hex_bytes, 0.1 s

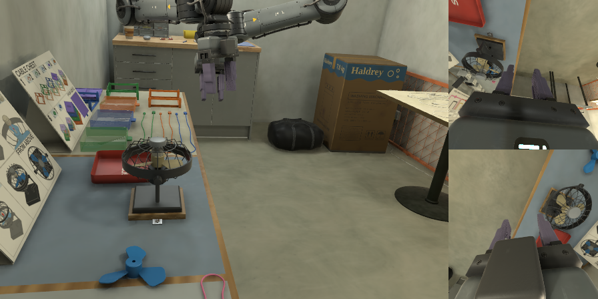R 8 213 933, 15 98 -16, -73 0 -69, 58. L -15 269 1057, 9 88 -47, 98 0 19, 39. Base. Camera 514, 3 38 93, 100 -7 0

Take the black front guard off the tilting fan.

8008008008008008006208008008008008008009588976BC7F3
